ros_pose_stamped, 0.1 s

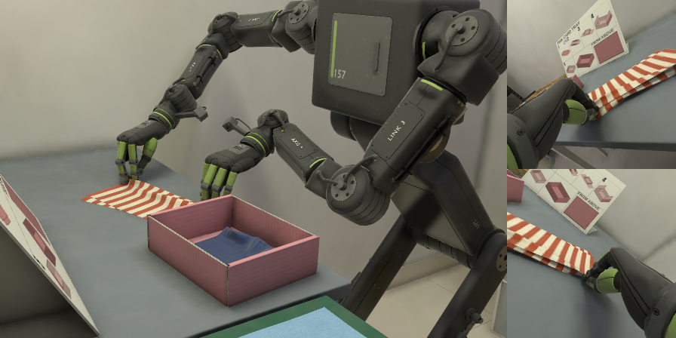R 441 -325 20, 31 18 -93, 92 21 34, 0, tips 13 44 124, 22 44 124, 5 51 125, -10 43 56, -22 42 51. L 367 -118 20, 46 5 -89, -83 -33 -45, 0, tips 13 -42 124, 20 -47 125, 4 -51 125, -12 -47 122, -28 -49 109. Base. Camera 888 835 438, -53 -79 -31, -84 54 3
right_pose: {position: {x: 0.4405, y: -0.3251, z: 0.0196}, orientation: {x: 0.607, y: 0.774, z: 0.169, w: 0.067}}
right_gripper: {position: 0.0000}
right_thumb: {thumb_x: 0.0134, thumb_y: 0.0439, thumb_z: 0.1239}
right_index: {index_x: 0.0225, index_y: 0.0442, index_z: 0.1236}
right_middle: {middle_x: 0.0051, middle_y: 0.0511, middle_z: 0.1250}
right_ring: {ring_x: -0.0100, ring_y: 0.0429, ring_z: 0.0560}
right_little: {little_x: -0.0218, little_y: 0.0421, little_z: 0.0510}
left_pose: {position: {x: 0.3673, y: -0.1182, z: 0.0201}, orientation: {x: -0.794, y: 0.559, z: -0.179, w: 0.158}}
left_gripper: {position: 0.0000}
left_thumb: {thumb_x: 0.0133, thumb_y: -0.0419, thumb_z: 0.1244}
left_index: {index_x: 0.0204, index_y: -0.0474, index_z: 0.1246}
left_middle: {middle_x: 0.0036, middle_y: -0.0513, middle_z: 0.1250}
left_ring: {ring_x: -0.0121, ring_y: -0.0471, ring_z: 0.1220}
left_little: {little_x: -0.0279, little_y: -0.0492, little_z: 0.1093}
base: {forward: 0.0000, left: 0.0000, turn_left: 0.000}

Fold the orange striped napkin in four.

right_pose: {position: {x: 0.4412, y: -0.3254, z: 0.0195}, orientation: {x: 0.607, y: 0.774, z: 0.169, w: 0.068}}
right_thumb: {thumb_x: 0.0189, thumb_y: 0.0708, thumb_z: 0.1105}
right_index: {index_x: 0.0188, index_y: 0.0336, index_z: 0.1181}
right_middle: {middle_x: 0.0050, middle_y: 0.0378, middle_z: 0.1177}
right_ring: {ring_x: -0.0101, ring_y: 0.0431, ring_z: 0.0558}
right_little: {little_x: -0.0214, little_y: 0.0421, little_z: 0.0511}
left_pose: {position: {x: 0.3676, y: -0.1181, z: 0.0201}, orientation: {x: -0.794, y: 0.559, z: -0.179, w: 0.158}}
left_gripper: {position: 0.0002}
left_thumb: {thumb_x: 0.0183, thumb_y: -0.0699, thumb_z: 0.1104}
left_index: {index_x: 0.0194, index_y: -0.0331, index_z: 0.1182}
left_middle: {middle_x: 0.0048, middle_y: -0.0445, middle_z: 0.1217}
left_ring: {ring_x: -0.0121, ring_y: -0.0473, ring_z: 0.1220}
left_little: {little_x: -0.0279, little_y: -0.0499, little_z: 0.1093}
base: {forward: -0.0001, left: 0.0000, turn_left: 0.000}
